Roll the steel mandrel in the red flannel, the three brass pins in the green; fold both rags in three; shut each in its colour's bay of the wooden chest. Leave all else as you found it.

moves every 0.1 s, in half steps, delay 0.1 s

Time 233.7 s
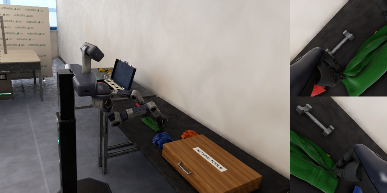C520 R549722690503600502579496561000t512545624i520550625m504553626r487547622l473549609e458696651 L523721733505600503405506468000t516460625i523448626m503453626r487453622l472451609e423682754

hold
hold
hold
R497490497500498500500 L496494496
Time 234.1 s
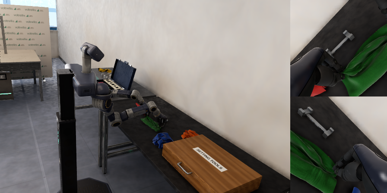C520 R549722691504600503579495562000t512545624i520550625m504553626r487547622l473549609e458696651 L523721733505600503405506468000t516460625i523448626m503453626r487453622l472451609e423682754

R493480496 L494488495
R488472495500496497500 L490482494501500499500
R486466495501494496500 L485480490503500497500
R483466493503496497500 L481482488
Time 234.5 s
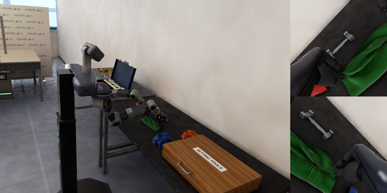C520 R547716690506600503576494564000t512545624i520550625m504552626r487547622l473549609e457695651 L521718732506600504405507468000t516460625i523448626m503453626r487453622l472451609e422682755

R481472491503496497500 L481484488501500499500
R480478490500496497500 L481486488501502499500
R480484490500496497500 L479488487501502499500
R477488487503498497500 L476492484503500497500
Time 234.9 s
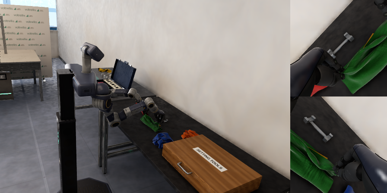C520 R543711688508600504574491566000t512545624i520550625m504552626r487547622l473549609e455697650 L517715730508600504405509469000t516460625i523448626m503453626r487453622l472451609e419683755

R474490485503498497500e480510493 L475494483
R469492481e478512491 L471492482501500499500
R468494479501500499500e479514487 L469492481503500497500
R466494481503500497500 L471496482503500497500
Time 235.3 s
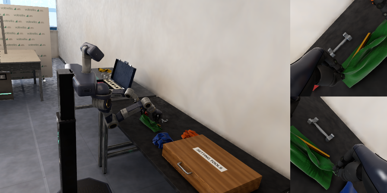C520 R537710685510599506574489567000t512545624i520550625m504552626r487547622l473549609e450700648 L511713726510599506406511469000t516460625i523448626m503453626r487453622l472451609e415685755

R466494481503498497500 L471496482e483506501
R469498481 L472498483501500499500e483506501
R471500482501498499500 L475498483503500497500e484508499
R469502483 L476500484e486510498
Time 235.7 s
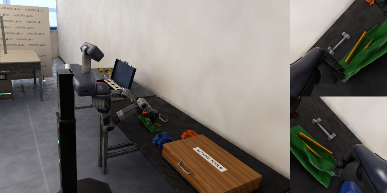C520 R530709681512599507573486567000t512545624i520550625m504552626r487547622l473549609e445704642 L505713723512599507406514469000t516460625i523448626m503453626r487453622l472451609e411687755

R471504482 L478502486e486510498
R472508483501500499500 L478506486500500500500e484510497
R472510483 L477506487501500499500e483510495
R473512482 L478508486e483510495
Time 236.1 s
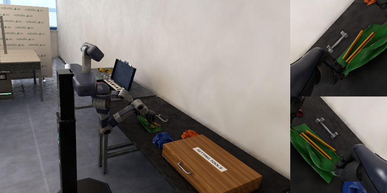C520 R524711678513599508572485567000t512545624i520550625m504552626r487547622l473549609e440708636 L500714720513599508406515469000t516460625i523448626m503453626r487453622l472451609e408690754

R474516485 L479510487501500499500e483510495
R474520485501500499500 L481512488
R475520483 L481514488
R475524483 L482516487501500499500
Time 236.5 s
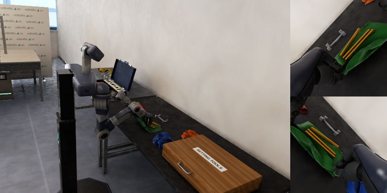C520 R519715675514599508572484567000t512545624i520550625m504552626r487547622l473549609e436712625 L496717718514599509406516469000t516460625i523447626m503453626r487453622l472451609e404692752

R475526486 L482516490
R478522489501500499500 L487514491
R485514490 L490510494
hold
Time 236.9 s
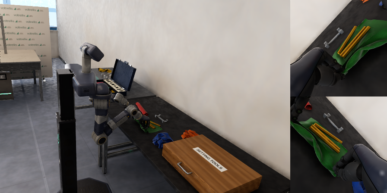C520 R514719672515598509572483567000t512545624i520550625m504552626r487547622l473549609e435715613 L493720716514599509406516469000t516460625i523447626m503453626r487453622l472451609e401694751

R497502497 L497500497
hold
hold
hold
R496502496500500497500 L499500499500500497500
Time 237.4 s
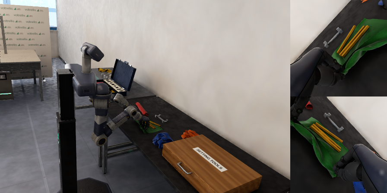C520 R514720672515599509572483567000t512545624i520550625m504552626r487547622l473549609e435715612 L493721716514599509406516469000t516460625i523447626m503453626r487453622l472451609e400694751

R491504495501500496500 L497502497502500494500
R487506491502500494500 L494506498504500493500
R482508487504500493500 L494508498504500493500
R481508488505500491500 L496508499504500493500
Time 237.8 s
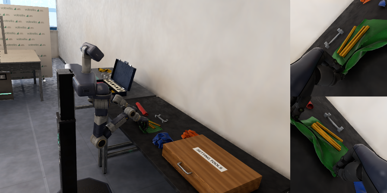C520 R512721671519598510571479567000t512545624i520550625m504552626r487547622l473549609e436715601 L493722716519598511407522470000t516460625i523447626m503453626r487453622l472451609e397695750

R482510490507500493500 L497508497505500491500
R482510490507500493500 L497508497505500491500
R482510487505500491500e518484425 L496508499504500493500
R482508487505500491500e517482432 L496508499504500493500
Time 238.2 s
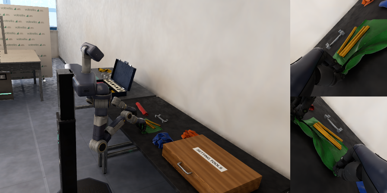C520 R509724668525596514570472566000t512546624i520550625m504552626r487547622l473549609e439713583 L493724716525596514409528471000t516460625i523447626m503453626r487453622l472451609e394696748

R482508490504500493500e512480444 L494508498505500491500
R484508491502500494500e508484458 L494506498504500493500
R488506492503500497500e503488473 L497504497502500494500
L499502499
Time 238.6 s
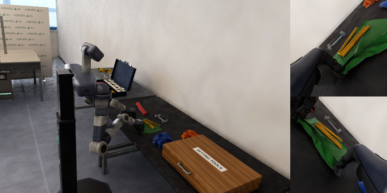C520 R506725667529594517569467565000t512546624i520550625m504552626r487547622l473549609e441709573 L492725716530594517410534472000t516460625i523447626m503453626r487453622l472451609e391697748

R497500500
hold
hold
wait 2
R496496496501500499500t505516494i500490496m501495497r500502500l499502500 L496498499t501481493i497512496m501504498r500499500l500499500
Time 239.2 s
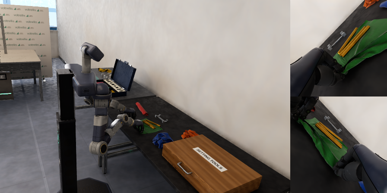C520 R506725667529594517569467565000t512546624i520550625m504552626r487547622l473549609e441709573 L492726716530594517410534472000t516460625i523447626m503453626r487453622l472451609e391697748

R493494493t504502498i500501499m500502498r500507500l499505500 L490496499500500503500t500493496i498501499m501495499r500493500l499495500
R488494492t503487500i500512500m500511499r500517500l499516501 L483492498t500507499i499491499m500485500r499484500l499485500
R485494492t503483501i500514501r499521502l500518501 L480490495t500513499i500487499m501485500r500486500l500482500
R487492491t502484501i500514500m500512501r500513500l501513500 L478492494t500515500i499491498m501487500r501492499
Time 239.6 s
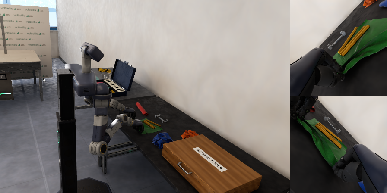C520 R504724666530594517569466565001t514540623i521554626m504558625r487557622l471558610e441708570 L490725716529594517410533472003t515462624i521444627m504444625r487443622l471442610e389696748

R488492492i500509500l501506499 L480492495t500509500i500491499m501492500r501493500
R491492495499502501500t500496500m500503500l501503499 L484490499499500501500i500496500m500496500
R496492496497500503500 L486490501499500504500i500498500l500499500
R499488499496500504500l500501500 L487488502498500506500t500499500
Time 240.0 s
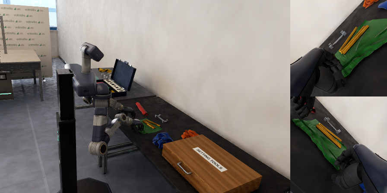C520 R502723664529594517569467564024t515528624i521566626m504566625r487566622l473568609e441707570 L486723715529594517410532471025t515473624i521433625m504434625r488434622l472432609e387695749

R500486500498500506500 L489486501496500504500
R500486500498500506500 L489486501496498507500
R500486500496500507500 L489484501496500507500
R500482500496500507500 L490482502496500507500
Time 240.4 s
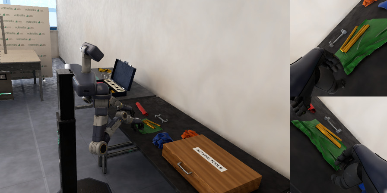C520 R502720664525596514570472565024t515527624i521566626m504566625r487566622l472569609e440710576 L484720716524596514409527470024t515473624i521434625m504434625r488433622l472431609e388694750

R500482500495500506500 L490482502496500507500
R500480500495500506500 L492482500498500506500
R500480500498500506500 L492480503498500506500
R500478500498500506500 L492478503496500507500e512490511
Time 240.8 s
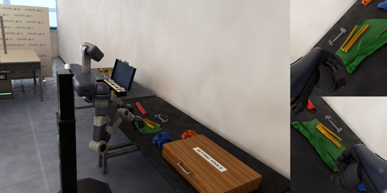C520 R502716665520597511572478566024t515527624i521566626m504566625r487566622l472569609e439713586 L482716716519597512407522470024t515472624i521434625m504434625r488433622l472431609e389693751

R501478499496500507500 L492476503495500506500e513490512
R500476500496500507500 L495476503496500504500e515494508
R500476500495500506500 L495478503498500506500
R500480500496500504500 L495480503498500506500
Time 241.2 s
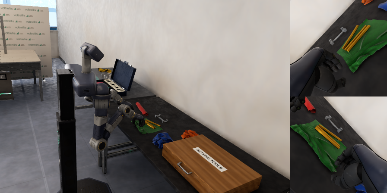C520 R502711665515599509573483567024t515527624i521566626m504566625r487566622l472569609e435715602 L481711717514599508406516469024t515472624i521434625m504434625r488433622l472431609e392692753

R499484499 L497484503
R500490497499500501500 L499490499499500501500
hold
hold
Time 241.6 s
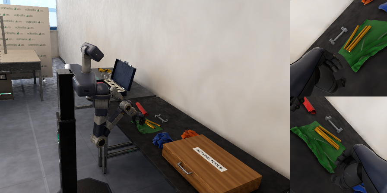C520 R502709665513599507573486567024t515527624i521566626m504566625r487566622l472569609e435715609 L480709718512599507406513469024t515472624i521434625m504434625r488433622l472431609e394691754

hold
R502500507t500493500i500508500m500508500r500508500l500508500 L497500503
R508500518499502501500t500484500i500516500m500514500r500515500l501513500e491494543 L495500509499500501500
R516500527499502504500t500477500i500523500m500520501r500521500l500520500e488488570 L492498515499500504500
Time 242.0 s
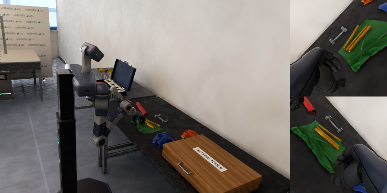C520 R503709666512599507573486567031t515524625i521570626m504570625r487570622l472573609e434715613 L480709718512599507406513469024t515472624i521434625m504434625r488433622l472431609e392691754

R519500536499502504500t500475499i500525499m500524500r500523500l500521497 L491496519499500504500
R522500538497502503500t500482500m500519500 L491496522497500503500
R522500538497500503500r500511500l500509496 L490496520497500503500
R522500538499500504500l500504498 L490496520499500504500
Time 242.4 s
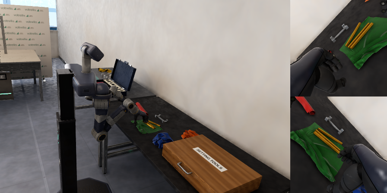C520 R508709674509599505574490566084t515497624i521597625m504596626r487595622l472595607e434711629 L478708723509599505406510468024t515472624i521434625m504434625r488433622l472431609e389689755

R522500536499502504500 L493496520499500504500
R522502536497502503500 L493496523499500504500
R522502536497502503500 L493496523497500503500
R523502534499502504500 L491496522496500504500
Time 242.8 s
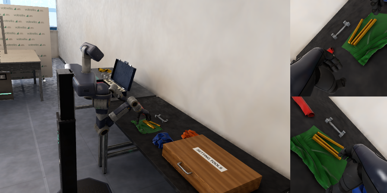C520 R513710683505600503575494566087t515496625i521598625m504598626r487598622l473596607e436706639 L476708728506600504405506468024t515472624i521434625m504434625r488433622l472431609e385687756

R523502534 L491494522498500506500
R523504534499502504500 L493494523499500504500
R522504533 L494494522497500503500
R522504533497500503500 L496494523497500503500e489486509
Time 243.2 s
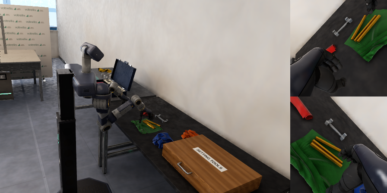C520 R518711691502600501576498565087t515496625i521598625m504598626r487598622l473596607e440702647 L475707734502600501405502468024t515472624i521434625m504434625r488433622l472431609e383685757

R523504531499500504500 L494494524499500504500
R526506534501498501500e517476529 L494494527
R528508535503496500500 L496494529
R529512537503494503500 L496492531
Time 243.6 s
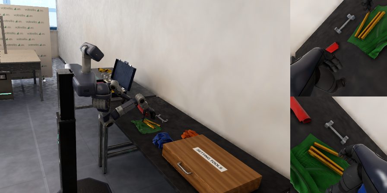C520 R523712699499600500575500566087t515496625i521598625m504598626r487598622l473596607e444697653 L474706740500600500405500469024t515472624i521434625m504434625r488433622l472431609e380683759

R529516537503494503500 L499492534
R529518534504496501500 L505492534
R524520530504496501500 L506492532
R517524520504494501500 L506494527
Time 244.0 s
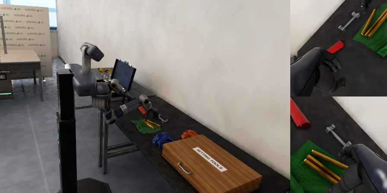C520 R530716707497600502573500569087t515496625i521598625m504598626r487598622l473596607e450693656 L474705748500600500405500468024t515472624i521434625m504434625r488433622l472431609e379681759

R511526512503494500500 L507494522
R506532502 L507496517
R501536499 L508498512
R498532496 L507498507
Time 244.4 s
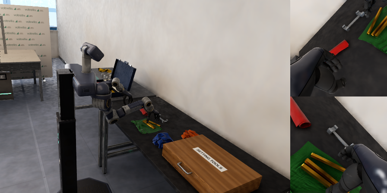C520 R532723710497600503571500571087t515496625i521598625m504598626r487598622l473596607e451694655 L476704753500600500405500469024t515472624i521434625m504434625r488433622l472431609e379680760

R498524496 L504498504
R499514499
hold
hold
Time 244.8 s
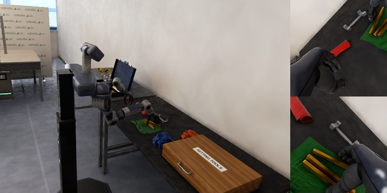C520 R532728710497600503571500571087t515496625i521598625m504598626r487598622l473596607e451695653 L477704754500600500405500468024t515472624i521434625m504434625r488433622l472431609e380680760

hold
R494498495501502501500t500507500i500490501m500492500r500493500l500492503
R491498492501506501500t500511500i500487501m500489500r500489500l500488503
R490498494500506500500i500488500m500489500r500489500l500487502
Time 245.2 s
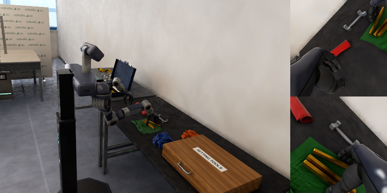C520 R531728710496600504572500569074t515501625i521590626m504592626r487592622l473588610e450696653 L477704754500600500405500468024t515472624i521434625m504434625r488433622l472431609e380680760

R490498494500506500500t500509500i500491500m500488500r500489500l499491500
R490498494500506500500t500509500i500490500m500502500r500489500
R490498494500506500500t500509500i500496500r500495500l499500499
R490498494500506500500t500507500i500495500r500495499l500500499
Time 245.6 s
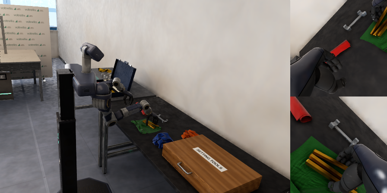C520 R529727709497600504575500566056t515513625i521579626m504588626r487580622l472579610e448697652 L477704754500600500405500468024t515472624i521434625m504434625r488433622l472431609e380680760

R491500492500506500500t500499499i500499499m500494499r500497499e487500502
R491500492500506500500t500500499i500498499m500491499 L500498497
R490498494500506500500t500503499i500495499m500489499r500496500l500497500
R488500492500506500500i500495500m500493500r501499500l500496500
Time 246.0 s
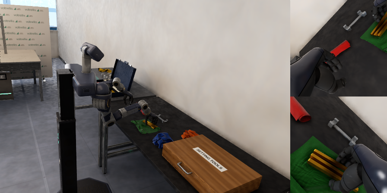C520 R528727708497600504578500562050t515515624i521578625m504581625r487578621l472579609e445697652 L477704754500600500405500468024t515472624i521434625m504434625r488433622l472431609e380680761

R488500492500506500500t500504500i500494500m500495500l500496500
R490498491500506500500t500504500i500494500m500496500r500499500l500496500
R491500492t500499500i500501500m500499500r500501500l500504500
R490500494500504500500
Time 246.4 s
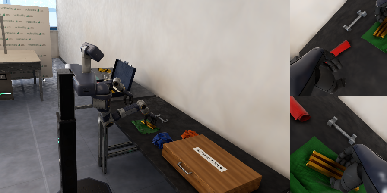C520 R526727707497600505581499559042t515519624i521574625m504577625r488577621l472574609e443698651 L477704754500600500405500468024t515472624i521434625m504434625r488433622l472431609e380680761

R488500492i500503500r500501500
R488500492501502501500
R490500494501502501500i500501500m501498500r500499500
R490498494500502500500
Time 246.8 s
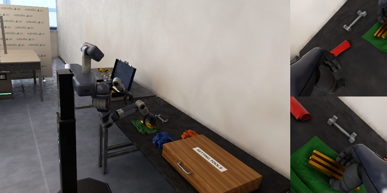C520 R524727706497600505582499557046t515517624i521578625m504578625r488578621l472579609e441700649 L477704754500600500405500468024t515472624i521434625m504434625r488433622l472431609e380680761

R490500491499504501500
R490500491i500499500m500497500
R491500492500502500500
R490500494500502500500
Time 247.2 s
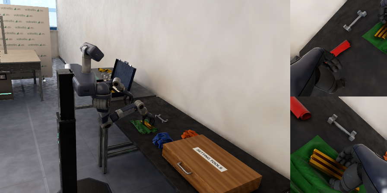C520 R522728704497600505583500556046t515517624i521578625m504578625r488578621l472579609e439701648 L477704754500600500405500468024t515472624i521434625m504434625r488433622l472431609e380680761

R490498494500504500500i500498500
R490500494m500497500
R491500492500502500500
R493500493
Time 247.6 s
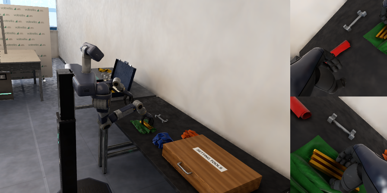C520 R520727704497600505584500554045t515517624i521577625m504577626r488577621l472579609e438702647 L477704754500600500405500468024t515472624i521434625m504434625r488433622l472431609e380680761

hold
hold
hold
R500484497t500498500i500501500m499500500r500502500l500502500
R501470499i500502500m499501500
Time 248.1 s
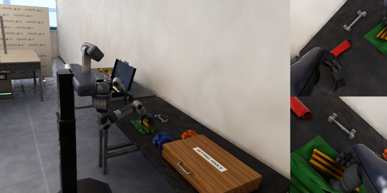C520 R520727703497600505584500554045t515517624i521577625m504577626r488577621l472579609e438702647 L477704754500600500405500468024t515472624i521434625m504434625r488433622l472431609e380680761

R503464500
R501468499m500502500
R501478499
R499492499499500501500
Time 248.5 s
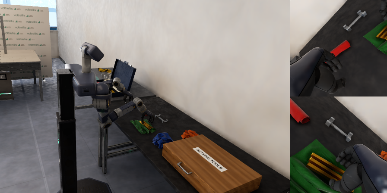C520 R520721704497600505584500554048t515515624i521578625m503578626r488579621l472581609e439700649 L477704754500600500405500468024t515472624i521434625m504434625r488433622l472431609e380680761

R499498499
hold
R498498496t500504501i500496500m500495500r500496500l500494500 L500500494t500503500i500497500m500497500r500497500l500497500
R501492487t500505501i500495500r500495500l500493500 L505500488e507496504
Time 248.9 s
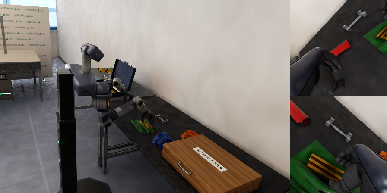C520 R520720703497600504584501554048t515515624i521578625m504578626r488579621l472580609e439699650 L477704754500600500405500468025t515473624i521433625m504433625r488433622l472431609e380680761

R503486476499498499500m500494499 L511500478e516496506
R502480462499496499500t500505500i500495500m500495500r500495500l500496500 L519502466500502500500e527500506
R503474452500494497500t500502500i500499500m500499500r500496500 L526504456e536504505
R501474448497494497500t501509498i500496499m501498499 L527506455500502500500e540504503
